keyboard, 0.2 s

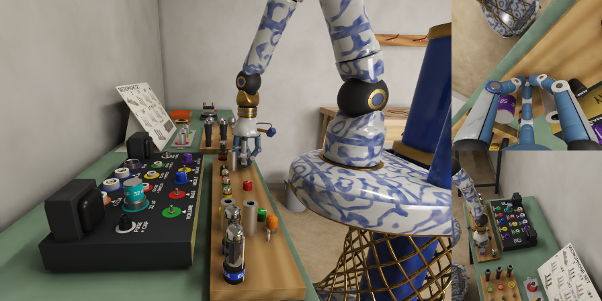R 68 273 696, 0 100 0, -95 0 -30, 7, tips 0 -10 147, 11 6 146, -10 7 147. Base. Camera 318, 0 32 95, 100 -1 0

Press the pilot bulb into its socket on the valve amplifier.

> r5 x7
